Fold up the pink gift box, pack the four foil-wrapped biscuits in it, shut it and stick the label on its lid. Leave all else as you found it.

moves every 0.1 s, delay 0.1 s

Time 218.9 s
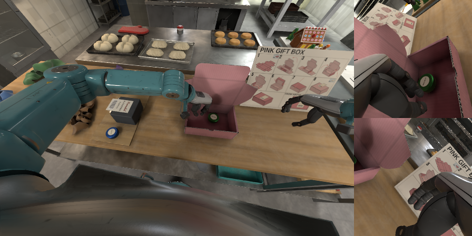C556 R608593311499600509486491599044t515517624i521576625m504576625e634540215 L530608327508600503408508463012t515471624i521450625m504439625e430558316

L547503487501501499500t500495500m500505500e546503499
L529502491t500495500m500505500
Lt500495500m500505500
L500500500t500496500m500505500
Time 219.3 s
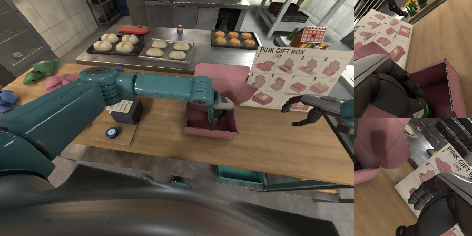C556 R608593311499600509486491599044t515517624i521576625m504576625e634540215 L548609321508600503407509464003t515465624i521450625m504445625e448560316

Lt500496500m500503500
Lt500495500
L490500503t500504500i500491500m500491500
L473498508t500511500i500491499m500488500
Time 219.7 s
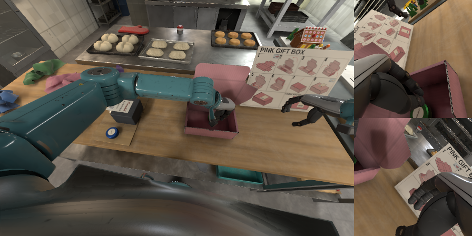C556 R608593311499600509486491599044t515517624i521576625m504576625e634540215 L548609321508600504407509464000t515461625i521449625m504450625e448560316

L459497511499499500500t500517500i500484501m500485500
L455497512t500518500i500480501m500485500
L456498512t500518500i500479501m500484500
L457498512t500518500i500481500m500481500e458490495
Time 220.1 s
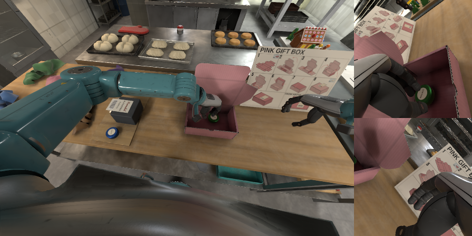C556 R608593311499600509486491599044t515517624i521576625m504576625e634540215 L533608325509600503408509463028t515476625i521432626m504433625e434559316

L456497513500499501500t500518500i500482499m500479500
L456497513t500516500i500485500m500482500
L456497512i500491500
L456497512500499500500
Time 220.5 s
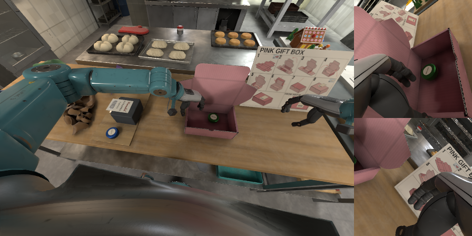C556 R608593311499600509486491599044t515517624i521576625m504576625e634540215 L515608331508600504408509462075t515498625i521408626m504409626e416555314

L456497513
L456498514
L459498518500497500500e473488485
L462498523499495500500
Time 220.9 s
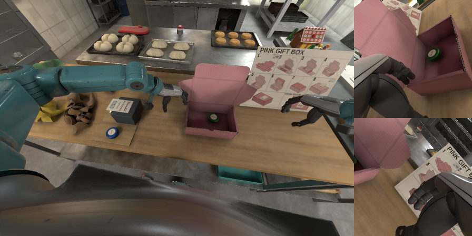C556 R608593311499600509486491599044t515517624i521576625m504576625e634540215 L496606337508600504408509461084t515503625i522404626m504404625e401552307

L465498529499493501500
L469500534500491501500
L473500537500490500500
L475500538500489500500
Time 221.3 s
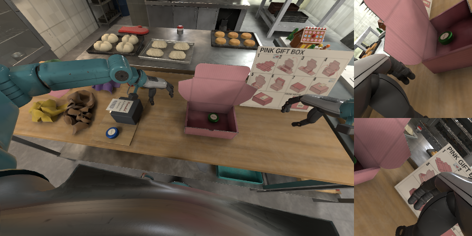C556 R608593311499600509486491599044t515517624i521576625m504576625e634540215 L481606348508600504412509452084t515503625i522404626m504404625e393549302

L476500538500489500500
L476500538500489500500
L475500538501489501500
L475500538501489501500
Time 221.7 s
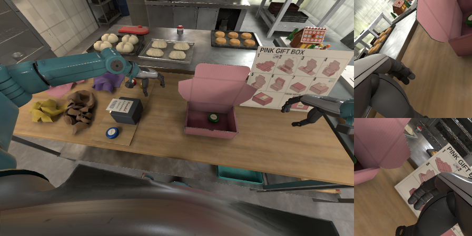C556 R608593311499600509486491599044t515517624i521576625m504576625e634540215 L471606365508600505421509439084t515503625i522404626m504404625e394549303

L475500539501489500500
L475501539500489500500e511497509
L475500538500489500500e513498510
L476499538501489500500
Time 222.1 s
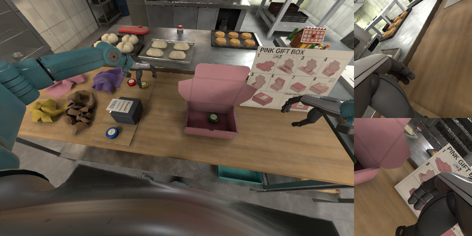C556 R608593311499600509486491599044t515517624i521576625m504576625e634540215 L460606381506600506432508427084t515503625i522404626m504404625e397549305

L476500538501489500500
L475501539501489501500
L481500530500491501500
L491500515
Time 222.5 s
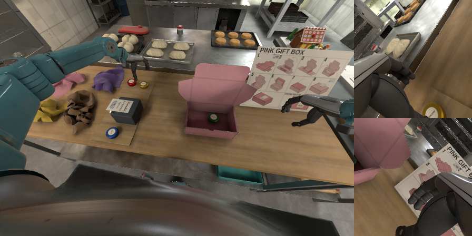C556 R608593311499600509486491599044t515517624i521576625m504576625e634540215 L450606398505600507444509417084t515503625i522404626m504404625e405550310

hold
hold
hold
L500516500t500499500i500501500m500502500
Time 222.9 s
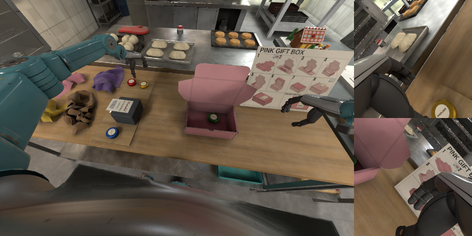C556 R608593311499600509486491599044t515517624i521576625m504576625e634540215 L448606401505600507447508415084t515503625i522404626m504404625e409550312

L499532499t500496500i500503500m500505500
L500538499
L500534500t500497500i500503500m500505500
L500530500t500497500i500503500m500505500
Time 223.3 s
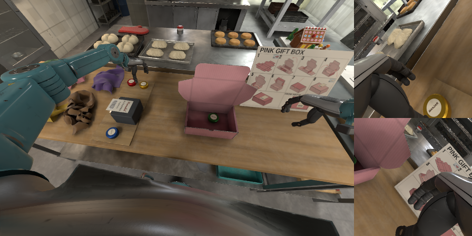C556 R608593311499600509486491599044t515517624i521576625m504576625e634540215 L448616401505600507447508415077t515499625i521407626m504408625e411555312

L500526500t500497500m500505500
L500521500t500497500i500503500m500505500
L500517500t500497500m500505500
L500512500t500497500i500502500m500505500
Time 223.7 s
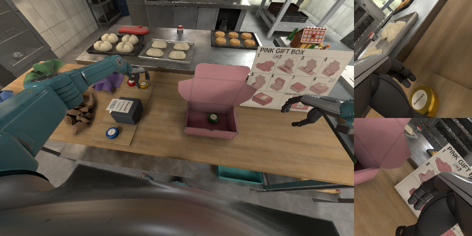C556 R608593311499600509486491599044t515517624i521576625m504576625e634540215 L448627401505600507447508415069t515496625i521410626m504414626e416562312

L500508500t500497500i500503500m500505500
Lt500497500m500505500
Li500503500m500505500
L500503500t500496500i500503500m500505500
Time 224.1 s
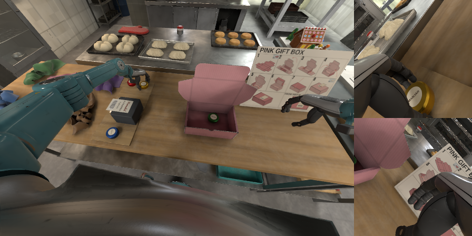C556 R608593311499600509486491599044t515517624i521576625m504576625e634540215 L448630401505600507447508415063t515494625i521413626m504420626e418563312

Li500503500m500505500
Li500503500m500506500
Lt499499500i500504500m500500499
Lt499500500i500504500
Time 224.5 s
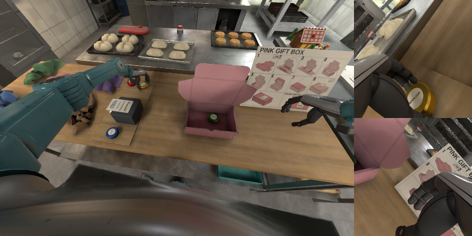C556 R608593311499600509486491599044t515517624i521576625m504576625e634540215 L447630401504600507447508415058t516494625i521417626m504425626e419563312

Li500504500m500499500
Li500505499
L500500500i500506499
L500497500i500506500
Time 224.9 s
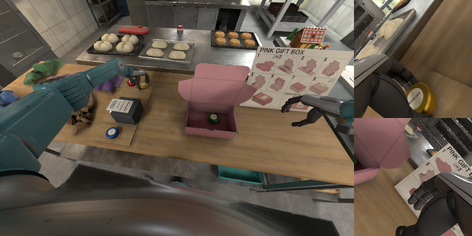C556 R608593311499600509486491599044t515517624i521576625m504576625e634540215 L448630401504600507448508415057t515495624i521422626m504424626e419563312

L499482500i500501500e486488499
L499461500t501493500i500502500m500503499e477476499
L503448495501501500500t501486500i500505499m500504499e471470497
L508449487500503500500t501482499i499510498m500507498e471472494
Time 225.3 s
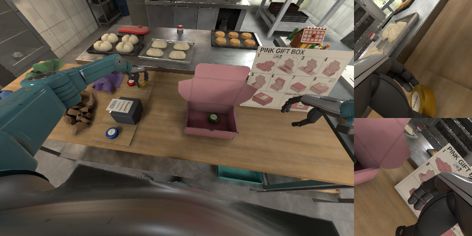C556 R608593311499600509486491599044t515517624i521576625m504576625e634540215 L448622401504600507447509415054t515494625i521426625m504425625e413558312

L515461476500505500500t500484498i499511498m500508499e472478490
L523479464499507499500t499500500i500501501m500503501e474485488
L529491456499509499500t499499501i501500502m500502502e477492487
L531498453499510500500t500499501i501501501m500503501e481498487
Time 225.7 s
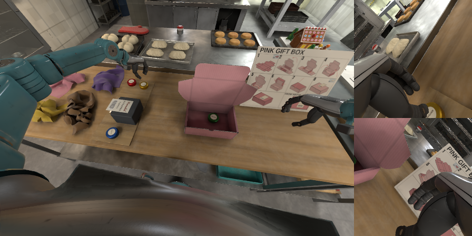C556 R608593311499600509486491599044t515517624i521576625m504576625e634540215 L454606392505600508442509419028t516476624i520436624m504433624e401549308

L531500453500511500500t500495500i500504500m500505500e485498489
L531501452499511500500t500494500i500505500m500506500
L531501452499510500500t500494500i500504500m500505500
L531501453499510500500t500495500i500505500m500505500
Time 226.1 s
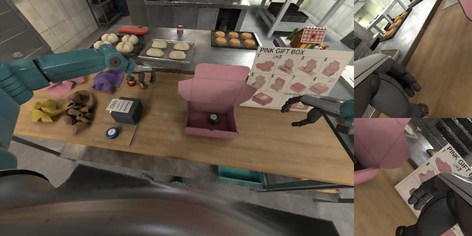C556 R608593311499600509486491599044t515517624i521576625m504576625e634540215 L466605372506600507431509428023t515474624i521437625m504437626e394547303

L531501453499510499500t500495500i500505500m500506500
L531500453499510499500t500495500i500505500m500506500
L533500455500510500500t500495500i500505500m500506500
L538501459500509500500t500495500i500505500m500505500e513503510
